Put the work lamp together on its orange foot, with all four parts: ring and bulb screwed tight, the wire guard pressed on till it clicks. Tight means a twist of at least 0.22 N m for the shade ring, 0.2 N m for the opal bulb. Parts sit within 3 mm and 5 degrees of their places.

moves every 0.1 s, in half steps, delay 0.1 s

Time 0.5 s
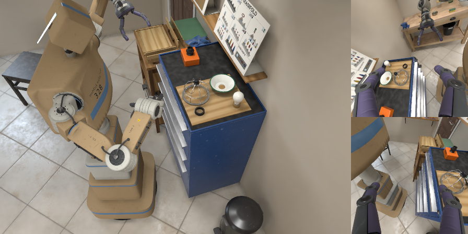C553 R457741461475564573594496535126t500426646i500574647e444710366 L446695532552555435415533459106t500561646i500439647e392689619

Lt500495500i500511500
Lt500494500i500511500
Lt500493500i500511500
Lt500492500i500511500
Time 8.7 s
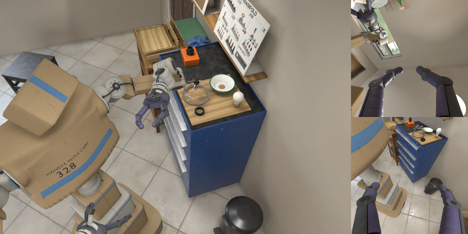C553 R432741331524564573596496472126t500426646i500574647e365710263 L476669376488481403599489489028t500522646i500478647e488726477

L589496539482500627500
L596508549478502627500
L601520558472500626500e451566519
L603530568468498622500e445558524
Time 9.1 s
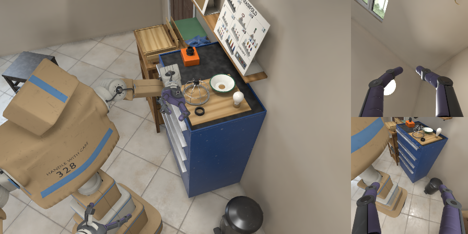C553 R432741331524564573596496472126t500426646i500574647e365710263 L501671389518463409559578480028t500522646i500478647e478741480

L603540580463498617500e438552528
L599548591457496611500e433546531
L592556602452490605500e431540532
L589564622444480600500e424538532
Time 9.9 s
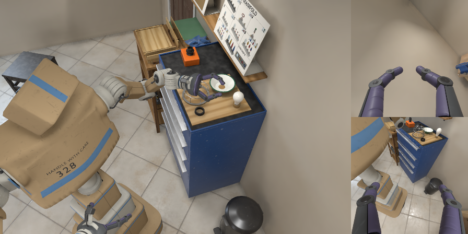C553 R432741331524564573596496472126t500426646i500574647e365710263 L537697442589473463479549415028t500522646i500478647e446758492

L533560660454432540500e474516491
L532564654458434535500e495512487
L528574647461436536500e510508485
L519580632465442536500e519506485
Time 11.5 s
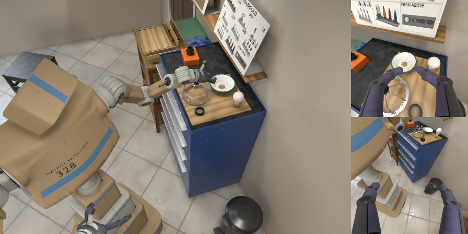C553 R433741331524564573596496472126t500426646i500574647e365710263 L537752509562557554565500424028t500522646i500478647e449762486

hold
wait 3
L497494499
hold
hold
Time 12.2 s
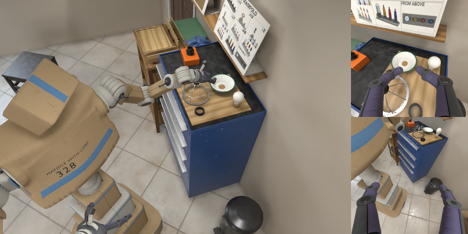C553 R433741331524564573596496472126t500426646i500574647e365710263 L537752509562557554565500424028t500522646i500478647e449762486

L514506504510508506500
L535520510521516513500
L554534515529522518500
L567548517533526518500
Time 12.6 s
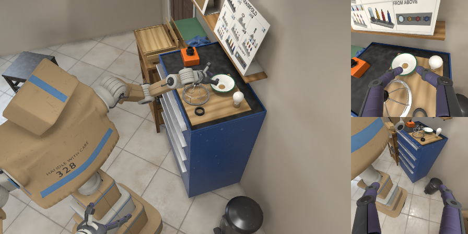C553 R432741331524564573596496472126t500426646i500574647e365710263 L544756511562556555557516420028t500522646i500478647e450758489

L571558513534528520500
L567566508535528522500
L558574504538528522500
L545578502538528522500
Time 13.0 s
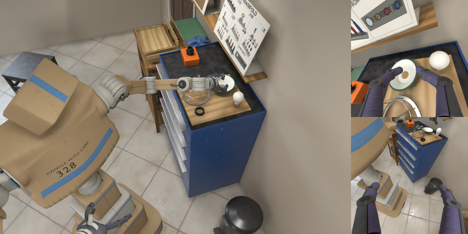C553 R433741331524564573596496471126t500426646i500574647e365710263 L561773514564551558533549420028t500522646i500478647e456748496

L529572502531524519500
L515566503526520518500
L503550505519514513500
L498532508510508506500
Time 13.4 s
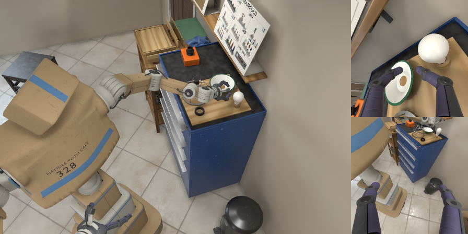C553 R433741331524564573596496472126t500426646i500574647e365710263 L564786515565548558517566427028t500522646i500478647e461743497

L496514505504504503500
hold
hold
L492514514
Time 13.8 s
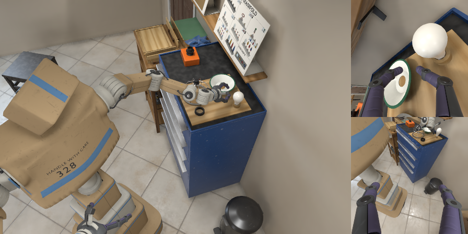C553 R432741331524564573596496472126t500426646i500574647e365710263 L564788515566548558516567427028t500522646i500478647e461743497

L489530529502502499500
L487534535
L488528532
L490520524500500500500
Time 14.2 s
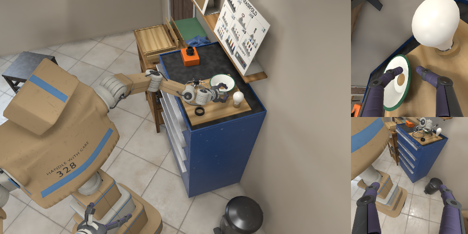C553 R432741331524564573596496472126t500426646i500574647e365710263 L562796523566547558516567427028t500522646i500478647e459745497

L493512513
hold
hold
hold
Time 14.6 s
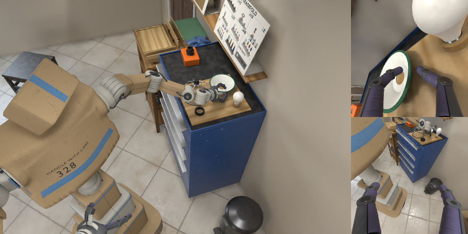C553 R432741331524564573596496472126t500426646i500574647e365710263 L562797524566548558515567427028t500522646i500478647e459745496

Lt500494500i500505500
hold
Lt500494500i500505500
Lt500494500i500506500
Lt500494500i500506500
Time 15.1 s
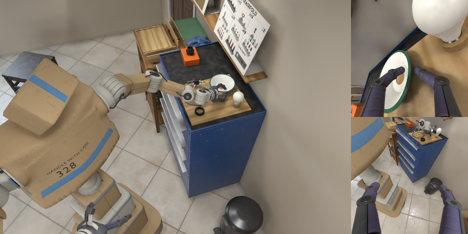C553 R433741331524564573596496472126t500426646i500574647e365710263 L562797524566548558515567427013t500514646i500484647e459745496

Lt500494500i500506500
Lt500494500i500506500
Lt500494500i500506500
Li500506500
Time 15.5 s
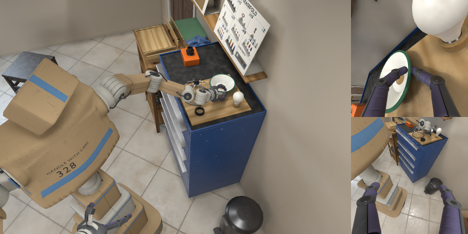C553 R432741331524564573596496472126t500426646i500574647e365710263 L562797524566548558515567427001t500508647i500490647e459745496

Lt500498499i500503499
Lt500490494i500515492
Lt500481489i500527483
Lt500476485i500534477
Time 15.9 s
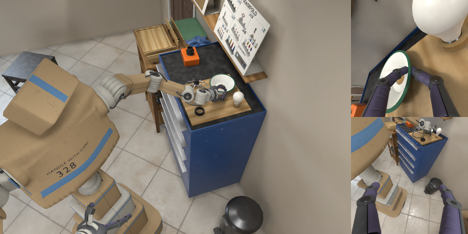C553 R433741331524564573596496472126t500426646i500574647e365710263 L562797524566548558515567427000t500506646i500492646e459745496

Lt500477486i500533478
L498490501504500500500
L501478502513500502500t500478487
L505466502520500503500e521480500
L507460501524500505500
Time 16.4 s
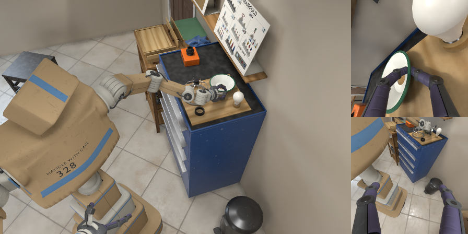C553 R432741331524564573596496472126t500426646i500574647e365710263 L563795524566545561514571432000t500505645i500492646e461743496

L506462503524500505500
L505466502521500504500
L501476502515498503500
L498486501
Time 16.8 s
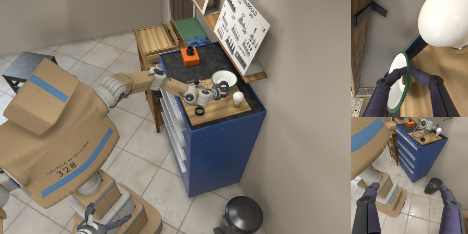C553 R433741331524564573596496472126t500426646i500574647e365710263 L565788525564537567511582444000t500505645i500492646e465740496

hold
hold
hold
L488472507502498499500
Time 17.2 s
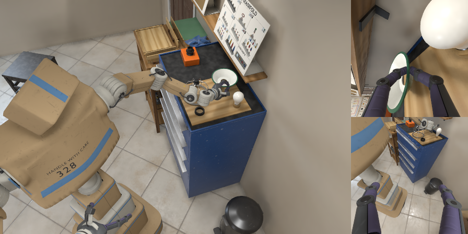C553 R432741331524564573596496472126t500426646i500574647e365710263 L565788525564536568512583445000t500505645i500492646e465740496

L478450517502494499500
L462442535500490500500
L451446551500488500500
L445450561500486500500
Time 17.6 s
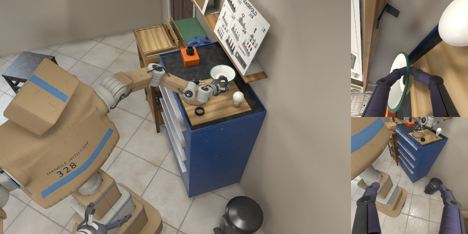C553 R432741331524564573596496472126t500426646i500574647e365710263 L558778532560536572515583446000t500505645i500492646e459736503

L443456566502486499500
L445462570502488499500e458492524
L446466574502488499500e459494521
L447472573502486499500e464500513
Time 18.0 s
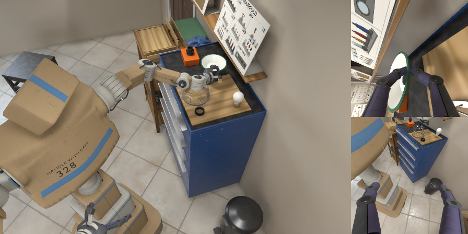C553 R432741331524564573596496472126t500426646i500574647e365710263 L548770545554536576519583447000t500505645i500492646e448735508

L448476575502486499500e469502510
L450480579502488499500e471500510
L450482579502488499500e476500507
L451486580502488499500e482500505
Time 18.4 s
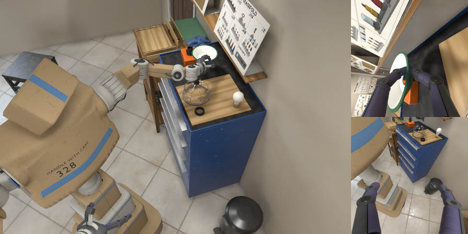C553 R432741331524564573596496472126t500426646i500574647e365710263 L537767562547536581524583449000t500505645i500492646e441736510

L456488580501488497500e490498503
L458492584500488500500e499496503
L461496582500488500500e508494502
L465502572502488499500e517494502
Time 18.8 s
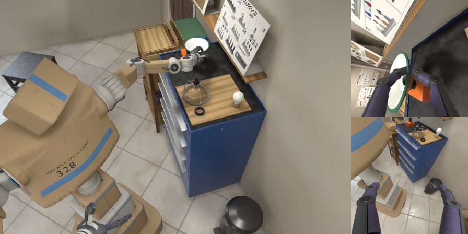C553 R432741331524564573596496472126t500426646i500574647e365710263 L527765580540536584529582451000t500505645i500492646e440735510

L473506561502488499500
L481510543502490499500
L487512526502492499500
L492506511
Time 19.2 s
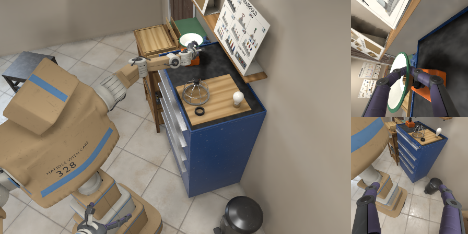C553 R433741331524564573596496472126t500426646i500574647e365710263 L522769593533536588533582454000t500505645i500492646e444735510

L495498503500498500500
hold
hold
L498496497
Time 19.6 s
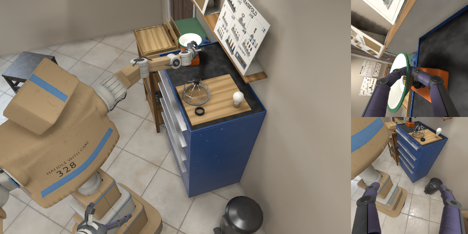C553 R432741331524564573596496472126t500426646i500574647e365710263 L522769593532536588534582454000t500505645i500492646e444735510

L498500497
L497504495
L497508495501500502500
L497508495
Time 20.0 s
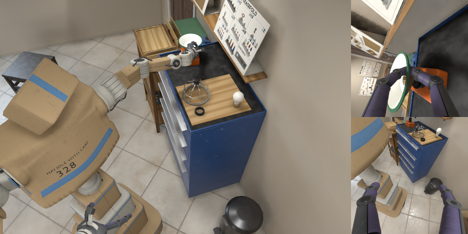C553 R433741331524564573596496472126t500426646i500574647e365710263 L522770593532536588534582454000t500505645i500492646e445735509

L497506495
L495506496
L496506497502500499500
L497506499
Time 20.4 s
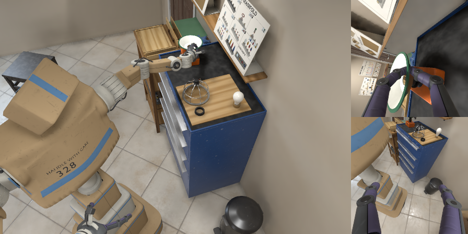C553 R432741331524564573596496472126t500426646i500574647e365710263 L522773592531536588533583455000t500505645i500492646e445736509

L497506499
L496506500t500479488i500534477
L495508498
L496506497
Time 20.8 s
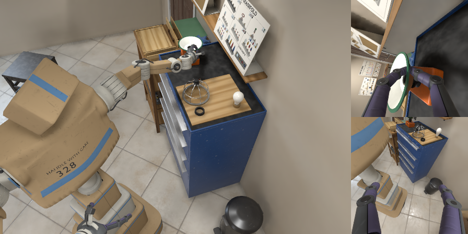C553 R433741331524564573596496472126t500426646i500574647e365710263 L522775592531535588533583455000t500505645i500492646e446737508

L497506499
L497506499
L496506497
L496506497
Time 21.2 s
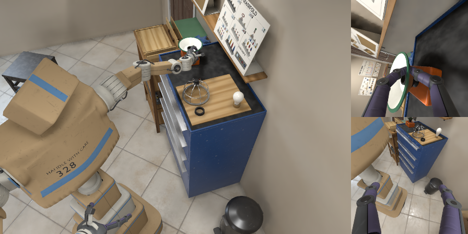C553 R432741331524564573596496472126t500426646i500574647e365710263 L522777592532535588533583455000t500505645i500492646e447738507

L497506499
L497506499
hold
hold
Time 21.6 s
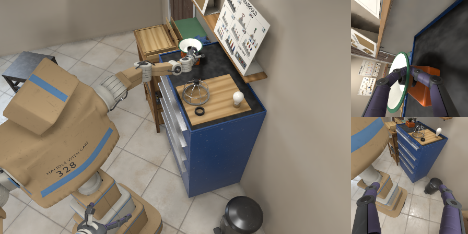C553 R432741331524564573596496472126t500426646i500574647e365710263 L523780592532535588533583455000t500505645i500492646e448739506

hold
Lt500488494i500520489
Lt500499499i500502499
Lt500502500i500498500
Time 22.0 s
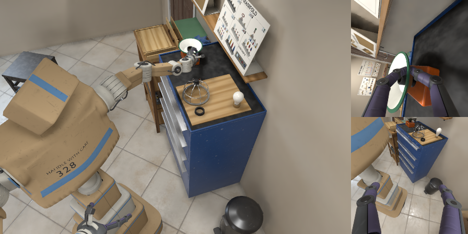C553 R432741331524564573596496472126t500426646i500574647e365710263 L522780592532535588533583455000t500506645i500492646e448739506

Lt500504500i500497500
Lt500508500i500493500
Lt500509500i500493500
Li500496500
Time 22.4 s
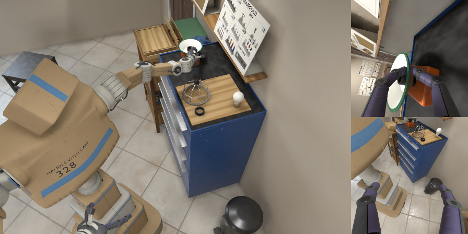C553 R432741331524564573596496472126t500426646i500574647e365710263 L522779592532535588533583455012t500514645i500485647e448739506

L496498500t500503501
L500492496t500505501i500495500
L506478485
L514462472499500498500t500504500
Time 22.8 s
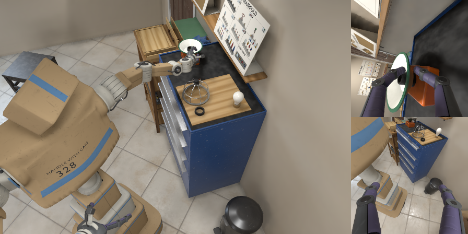C553 R433741331524564573596496472126t500426646i500574647e365710263 L523778591532535588533583455023t500520646i500481647e448738507

L521444456495500496500e488486511
L519440441491498492500t500509500i500491500
L511448422482498485500t500521500i500479500
L500462410478496481500t500520500i500479500
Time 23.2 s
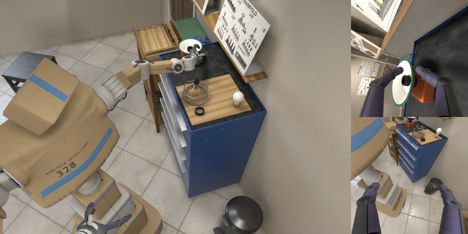C553 R432741331524564573596496472126t500426646i500574647e365710263 L528768580533538586538579451034t500526646i500475647e443738508

L492472404477494479500
L487482399476494482500
L485490400477494483500
L485496400477494483500
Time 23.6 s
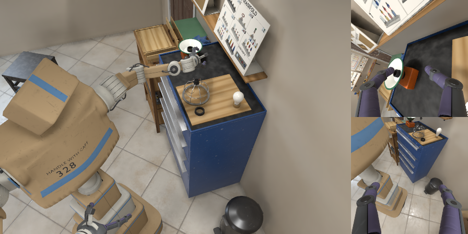C553 R432741331524564573596496472126t500426646i500574647e365710263 L527764559536547580550563440069t500543646i500458647e438746504

L483502401478492485500
L481506398478492485500
L480508399479492487500
L479512402480492488500e501510493
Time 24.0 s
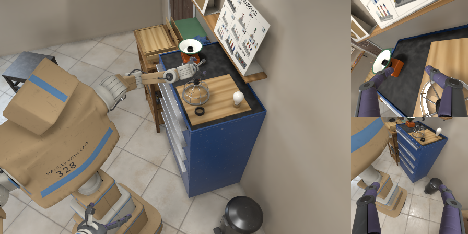C553 R432741331524564573596496472126t500426646i500574647e365710263 L523765535539556573560545434069t500543646i500457647e436750502

L480516403478492489500e507508492
L482518402478490489500e512504493
L482522402478490489500e515502494
L480526403478490489500
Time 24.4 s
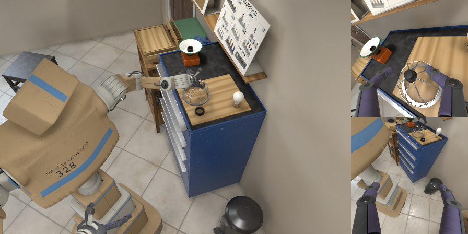C553 R432741331524564573596496472126t500426646i500574647e365710263 L520768517540562568567531433069t500543646i500457647e437750502

L480530403478490489500
L481532405477490492500
L480538408477490492500
L482540416477490492500
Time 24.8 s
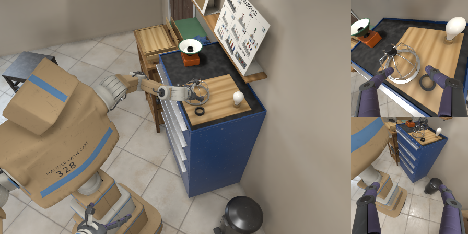C553 R432741331524564573596496472126t500426646i500574647e365710263 L517777494540569560574514434069t500543646i500457647e441751500

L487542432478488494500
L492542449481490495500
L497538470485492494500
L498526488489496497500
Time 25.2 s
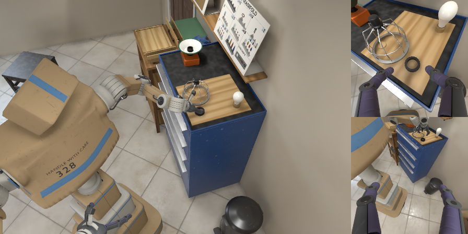C553 R433741331524564573596496472126t500426646i500574647e365710263 L515786483539574554579502439069t500543646i500457647e444754497

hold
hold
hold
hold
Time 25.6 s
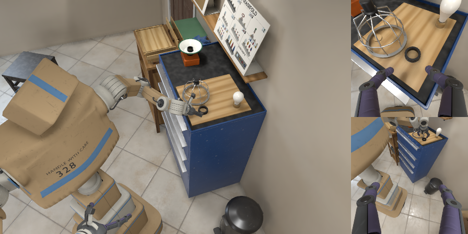C553 R432741331524564573596496472126t500426646i500574647e365710263 L515788482539576552580500440069t500543646i500457647e442755496

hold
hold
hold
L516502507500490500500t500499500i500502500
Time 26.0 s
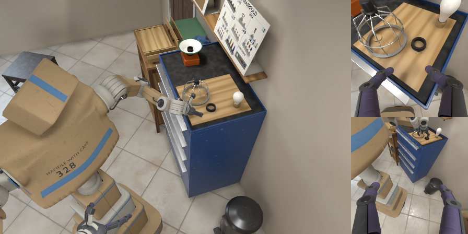C553 R432741331524564573596496472126t500426646i500574647e365710263 L515788482539576552580500440069t500543646i500457647e442755496

L534506515498480501500t500495500i500507500
L549510518498474501500t500499500i500501500
L557514523497470499500i500500499
L560516528497468499500i500498500
